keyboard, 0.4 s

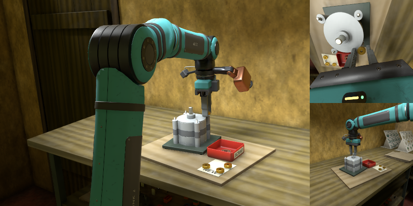R 156 384 1251, 0 100 0, 39 0 92, 29. Camera 509, -2 26 96, 100 7 0

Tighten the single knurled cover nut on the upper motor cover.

> q48
